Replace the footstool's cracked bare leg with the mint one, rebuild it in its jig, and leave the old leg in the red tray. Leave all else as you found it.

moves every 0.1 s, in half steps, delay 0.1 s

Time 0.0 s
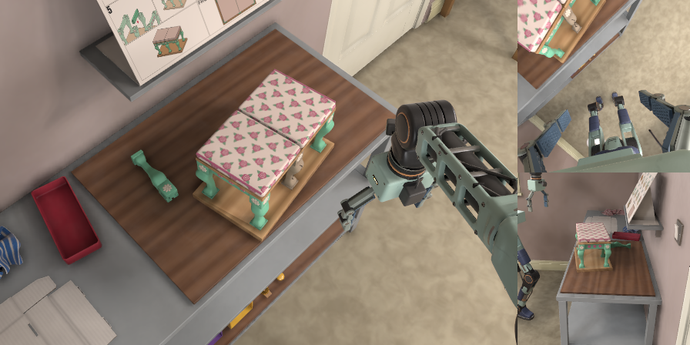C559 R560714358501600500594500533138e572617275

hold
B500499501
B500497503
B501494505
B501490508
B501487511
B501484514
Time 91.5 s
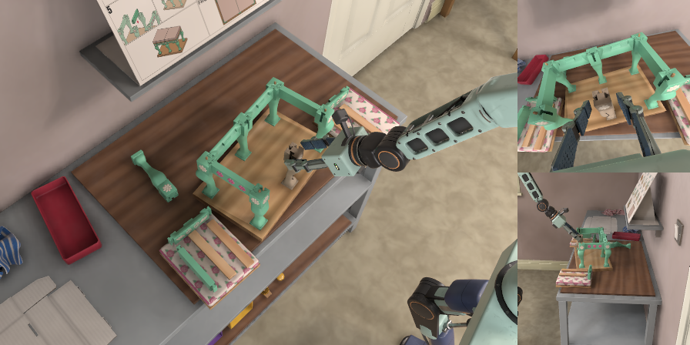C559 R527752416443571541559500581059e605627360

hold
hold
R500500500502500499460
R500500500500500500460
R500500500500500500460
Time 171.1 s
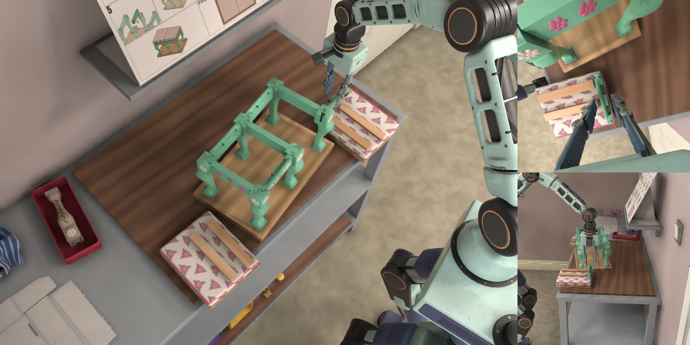C559 R556768479500600500430500571034e595650416

hold
hold
R500518500500502500500
R500534500
R500540500
R500534500
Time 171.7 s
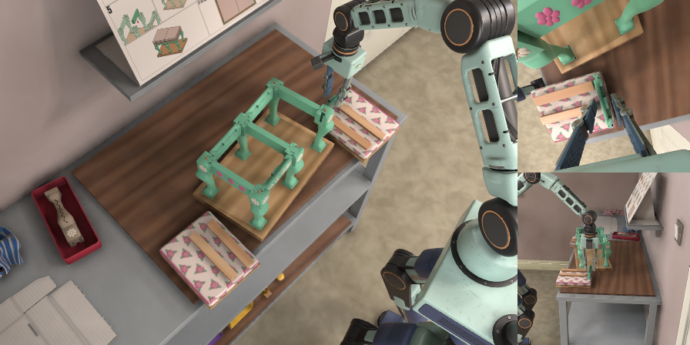C559 R556772479500600500430500572034e594651418

R500520500
hold
hold
R500500500500500500466
hold
hold
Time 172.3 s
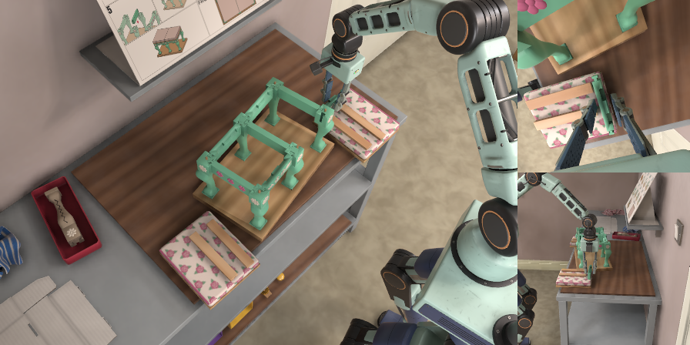C559 R556777479500600500430500572034e593654419

hold
hold
hold
hold
hold
R501482502
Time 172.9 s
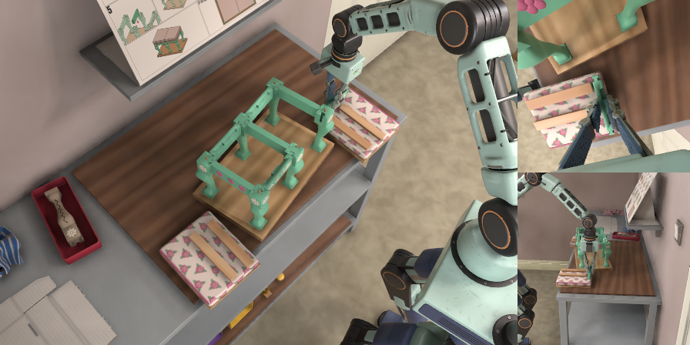C559 R556777479500600500430500572015e593654419

R501460502
R500432500
R499408498500498500500
R497384500502494499500
R497374497500492497500
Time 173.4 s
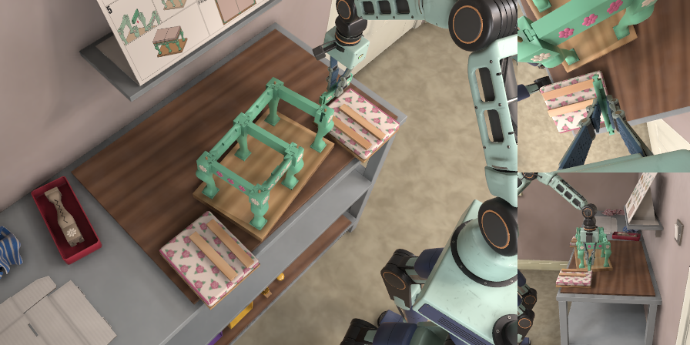C559 R556760479500600501429499571015e595647415

R492386483500490497500
R484406464500490497500
R470438437502490496500
R458464413503490497500
R449484392503490497500
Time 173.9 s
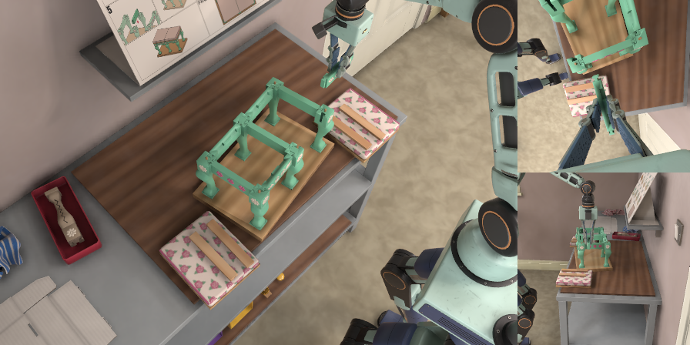C559 R551735469502600503423500564015e598635402

R446494382500490497500
R444500380499492498500
R447502391499494498500
R459506415499496498500
R473510442
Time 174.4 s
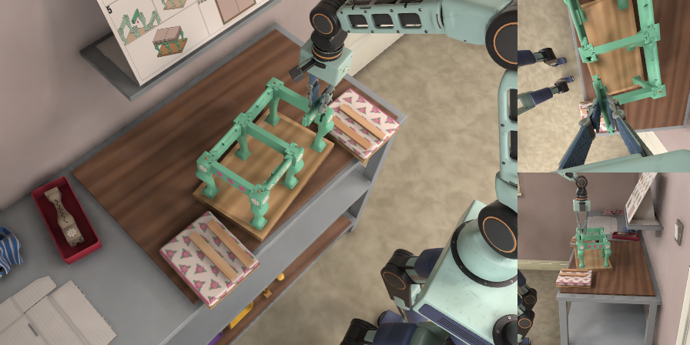C559 R537734438504600505419500558015e595626386

R487514472
R495516491
R500512500
hold
R500500500
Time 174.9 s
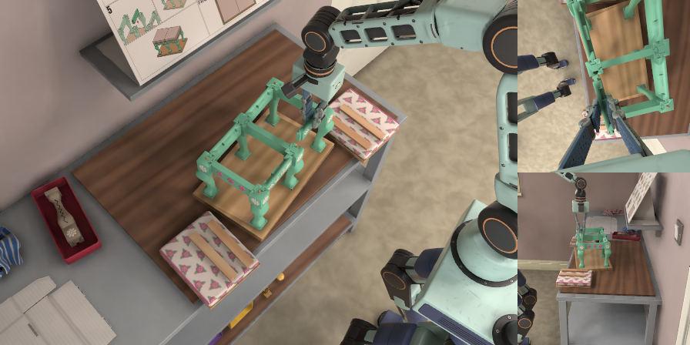C559 R534737433504600504419501558015e593626384

hold
hold
hold
R500508497501498502500
R498516494
R498516494500498500500
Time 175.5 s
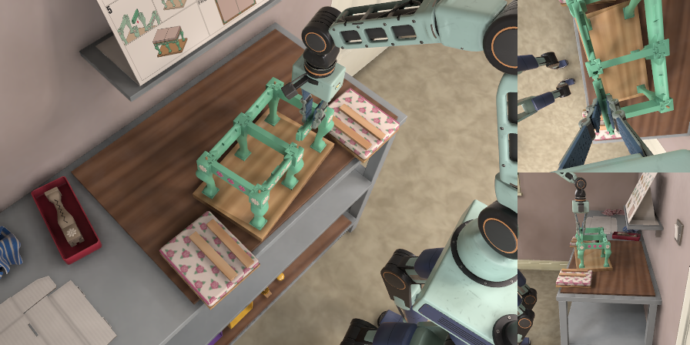C559 R534738433503600505418500558015e593626384

R499512498
R500508500
R500506500
R499506498
R497506497
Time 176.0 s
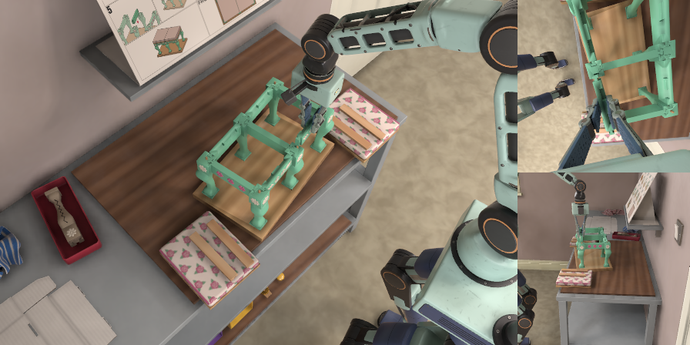C559 R534741432503600505418500557015e593626385

R497506497
R499508498
R500508500
R501508502
R503510500
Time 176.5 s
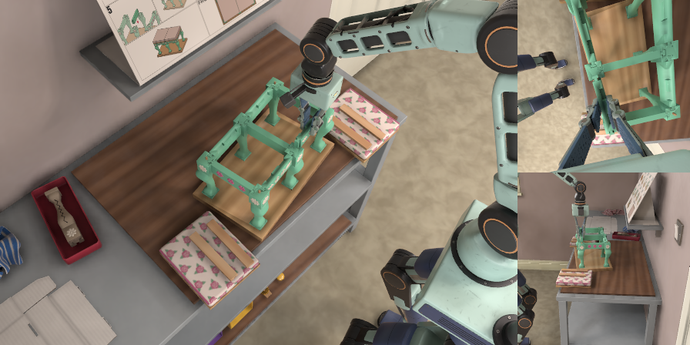C559 R533743432503600505418500557015e592627385

R503512500
R503516500
R502520499497500500500
R500522497496500501500
R499524496494500502500
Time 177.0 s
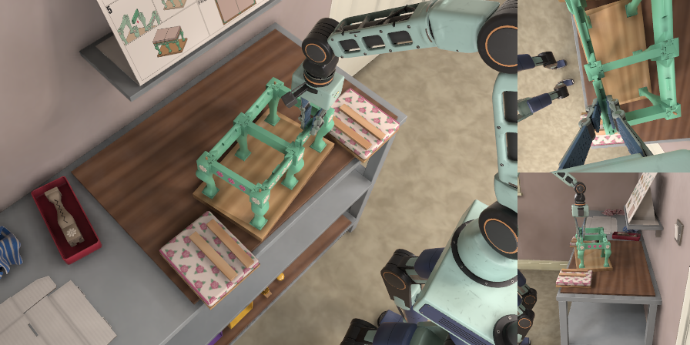C559 R534744433502600505418499557015e592627386

R499524493
hold
hold
R498520494
hold
R499520496496500501500
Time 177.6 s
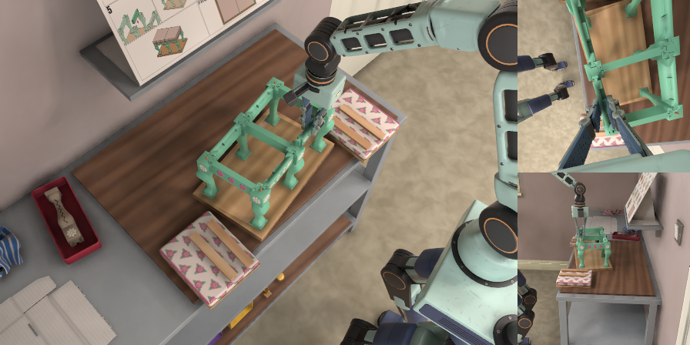C559 R534744433501600503418499557015e592627387

R500520497494500502500
R500520497494500502500
R498520494494500502500
R495524491
R494526489496498501500
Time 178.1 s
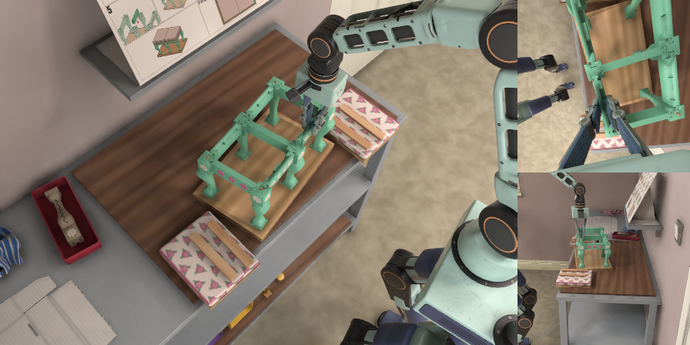C559 R535745434499600501418499557015e593628388

hold
hold
hold
R499512496
R499506498499500498516
R499504498
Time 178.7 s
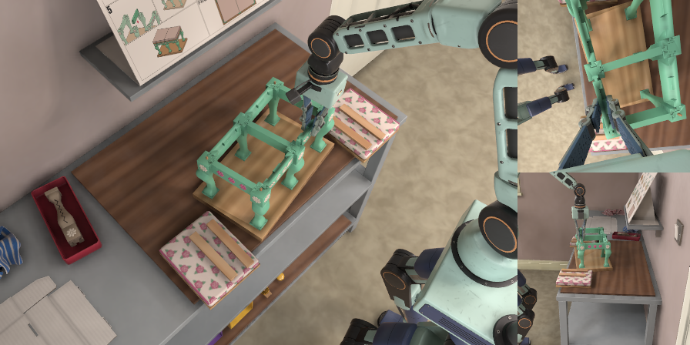C559 R534746433499600500418499557015e593628388

R500502500
hold
R501496502
R501486502
R503472503502500499500
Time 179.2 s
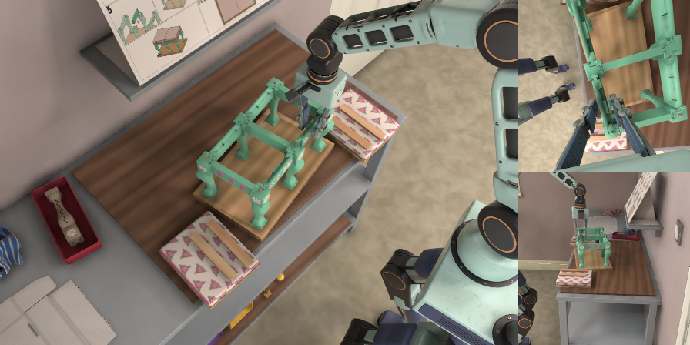C559 R535745433499600500418500557031e593628388

R501466504
R501468504
R501482502
R500494500499500498500
R500500500
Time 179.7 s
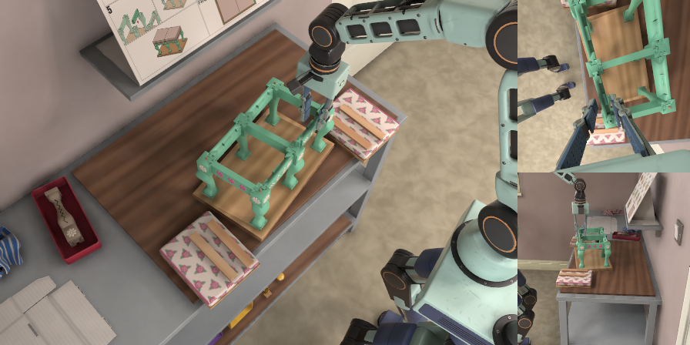C559 R535739434500600500418500557031e595626386

R500502500500500500470
hold
R500500500
hold
hold
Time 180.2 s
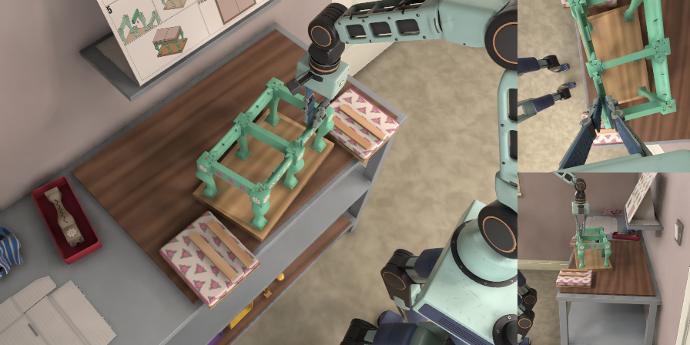C559 R535739434500600500418500557005e595626386

hold
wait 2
R499504498500502500500
R497508497
R497510497
R499510498
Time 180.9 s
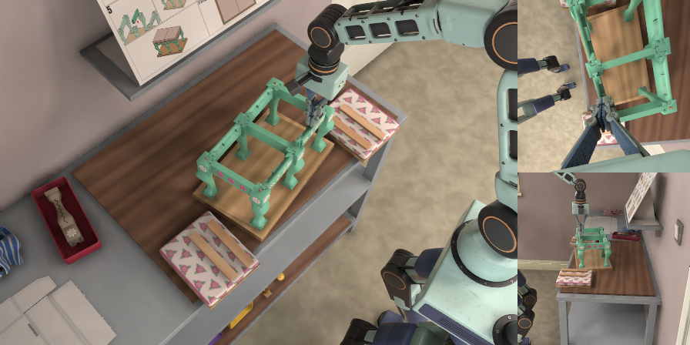C559 R535739434500600500418500558000e595626386

R498514494
R494520487
R493528485
R494536487
R497536490
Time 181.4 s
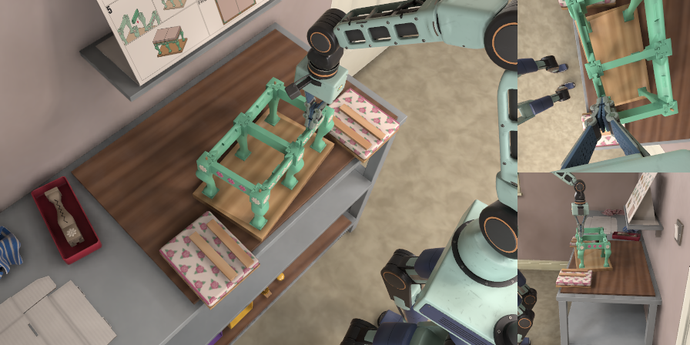C559 R534741433500600502419499558000e594627386

R497532490
R497530490
R498528491
hold
hold
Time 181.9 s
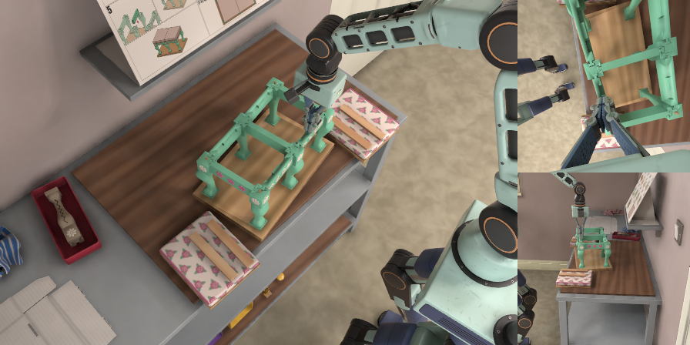C559 R534744433500600502419499558000e593628387

hold
R502516499
R504520502
R505524503
R507528505
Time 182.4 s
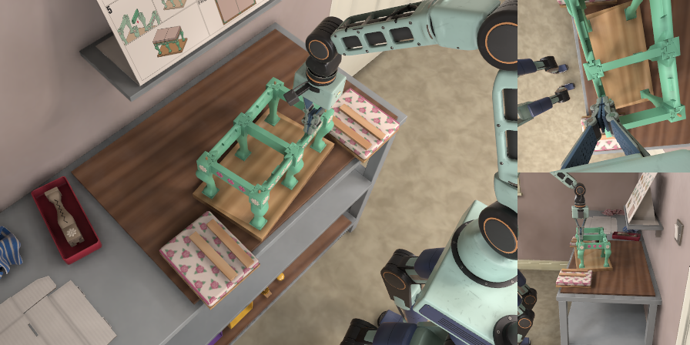C559 R534745432499600501419499558000e593628388

R507530505
R507532505
R507534505
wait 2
R505518503
R504500505499500498532
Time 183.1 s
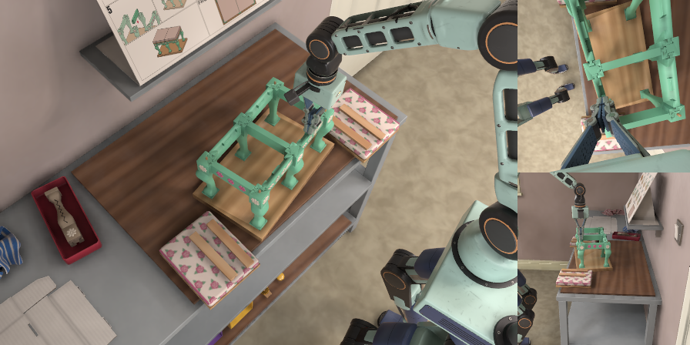C559 R534745433499600501418499558000e593628388

R504480505499502498500
R508460507500506500500
R522460518500522500500
R541474531500544500500
R552490542500564500500
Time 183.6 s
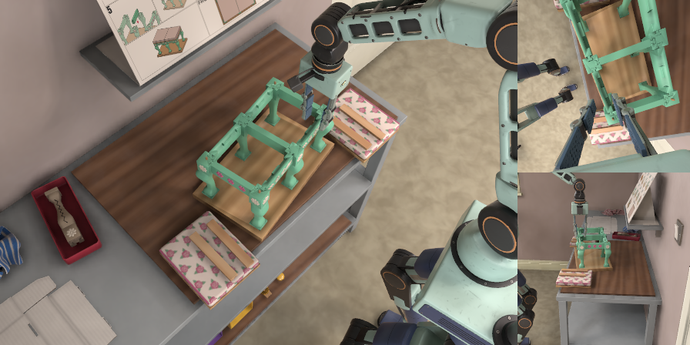C559 R538738436500600500426500567038e595626386

R557496544499578498500
R558500546499586498500
R558502546500586500500
R559500545500584500500
R558500543500584500500
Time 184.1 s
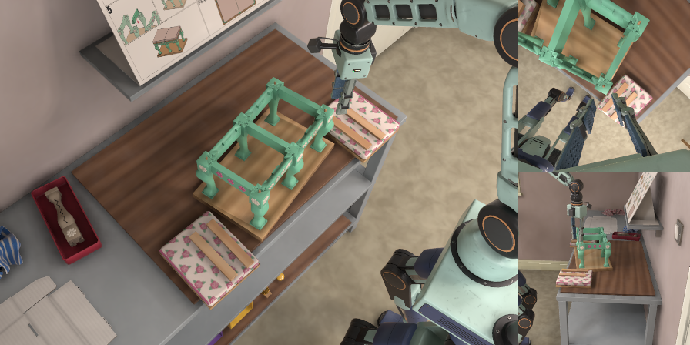C559 R553737448500600500492500600038e598625385

R556504544500586500500
R552508542499584498500
R552518542499576498500
R554532541502564499500
R547554536502538499500
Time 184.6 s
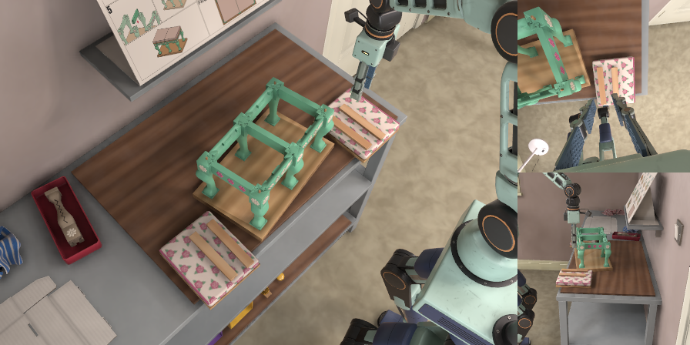C559 R568740459500600499563501578038e599627389

R537578527
R521600516500502500500
R508612507
R501600502
R502580499
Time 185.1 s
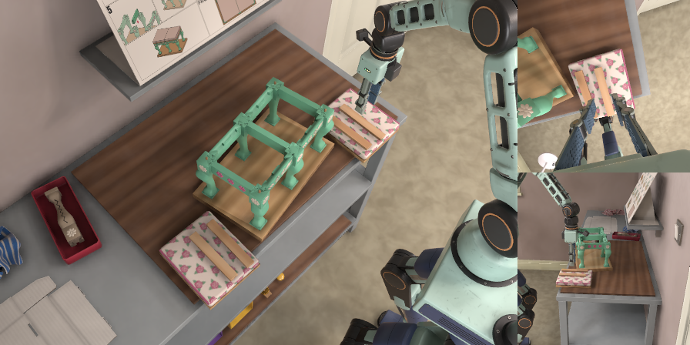C559 R575764464500600499572501570038e596635401

R502550499
R500526500
R498510501
hold
hold
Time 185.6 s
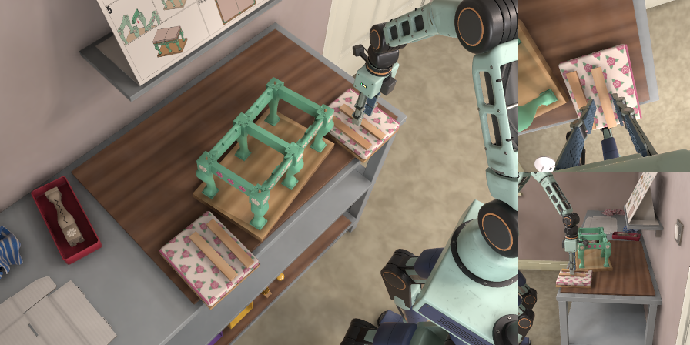C559 R575774464500600499571501570038e594641407

hold
R503510500
R506522501
R504526499
R501520502502502499500
R500512500
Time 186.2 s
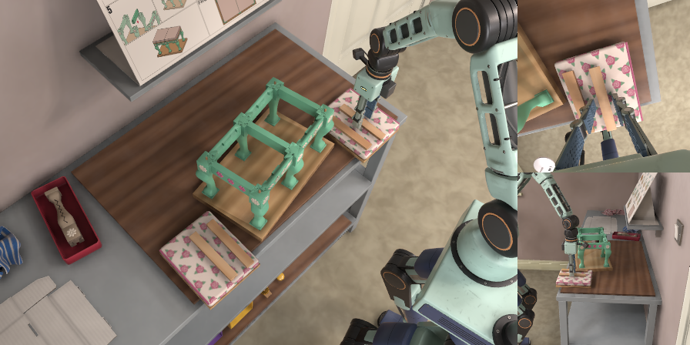C559 R576778464500600499571501570038e594642409

R500504500500500500500
hold
R500500500500500500462
hold
hold
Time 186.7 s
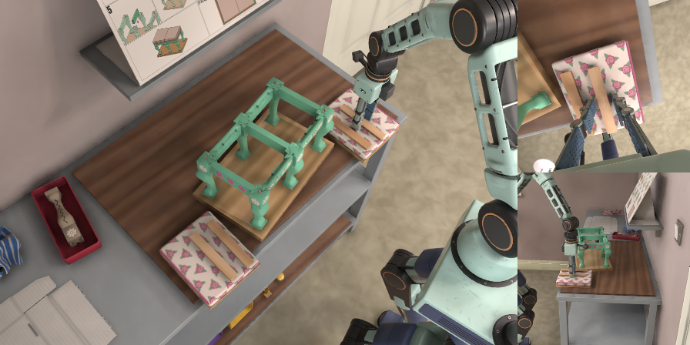C559 R576779464500600500572500570038e593643410

hold
hold
hold
hold
hold
R500484500
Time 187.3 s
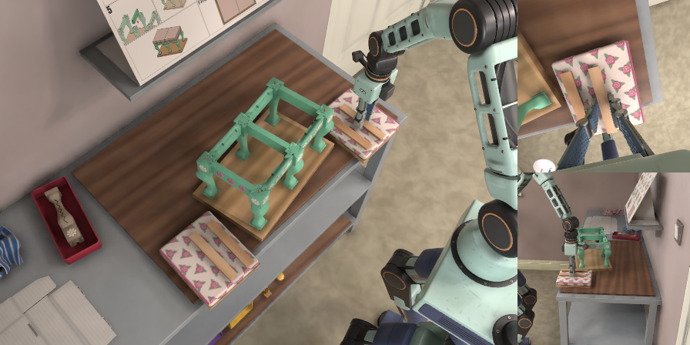C559 R576779464500600500572500570022e593643410

R500466500
R500440500
R500418500500498500500
R500396500503494500500
R497384500504494499500
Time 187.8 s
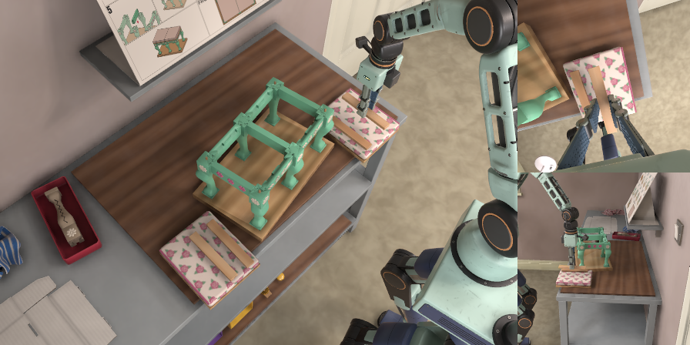C559 R576764465500600501571500570022e595637404

R487388497506492498500
R472404494505492496500
R447428486505492496500
R426454478506492498500
R402478471507490497500
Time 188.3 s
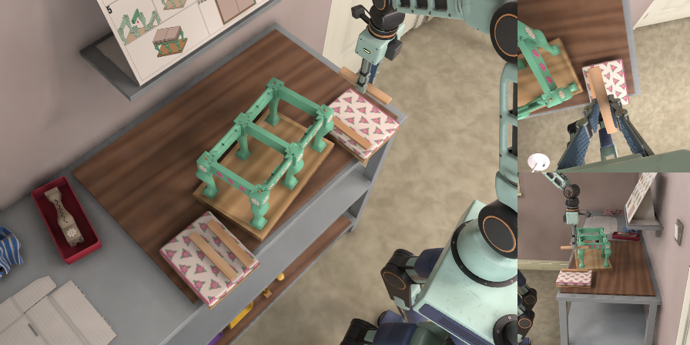C559 R568739462502600506566494575022e598627389

R385494467507490497500
R377502463506492498500
R380502463504492499500
R387500465504492499500
R398502469
